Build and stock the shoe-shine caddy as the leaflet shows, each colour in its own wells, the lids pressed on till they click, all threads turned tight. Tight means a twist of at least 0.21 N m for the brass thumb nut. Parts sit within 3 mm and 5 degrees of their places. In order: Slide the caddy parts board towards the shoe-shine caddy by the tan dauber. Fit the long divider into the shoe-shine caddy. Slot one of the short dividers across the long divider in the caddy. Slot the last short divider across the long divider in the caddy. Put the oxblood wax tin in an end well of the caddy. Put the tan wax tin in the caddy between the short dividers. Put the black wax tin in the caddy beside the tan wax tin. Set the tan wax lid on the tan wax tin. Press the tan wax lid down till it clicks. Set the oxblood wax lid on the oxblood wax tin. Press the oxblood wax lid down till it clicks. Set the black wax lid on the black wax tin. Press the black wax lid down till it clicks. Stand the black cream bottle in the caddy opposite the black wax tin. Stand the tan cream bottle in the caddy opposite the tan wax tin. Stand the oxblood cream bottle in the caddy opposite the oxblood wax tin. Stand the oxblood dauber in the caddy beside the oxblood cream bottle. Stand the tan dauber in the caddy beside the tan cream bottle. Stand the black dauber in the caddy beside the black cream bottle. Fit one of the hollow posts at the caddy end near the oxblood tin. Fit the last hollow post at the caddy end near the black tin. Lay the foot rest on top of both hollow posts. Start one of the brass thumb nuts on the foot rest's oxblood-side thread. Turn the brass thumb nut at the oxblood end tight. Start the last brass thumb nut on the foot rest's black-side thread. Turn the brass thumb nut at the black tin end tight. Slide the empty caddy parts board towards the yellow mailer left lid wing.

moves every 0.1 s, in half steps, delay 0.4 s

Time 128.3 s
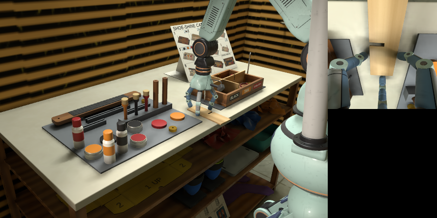C526 R540632527499600501404499472076t500454647i540523646m460523647e568490502

R505500495
R510500492
R513500486500498500500
R516500483
R518500481500496500500
R519500479
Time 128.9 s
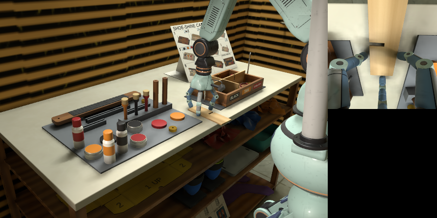C526 R540632526499600500404499472076t500454647i540523646m460523647e568490501

R519500479500498500500
R516500481500498500500
R515500485
R513500488500498500500
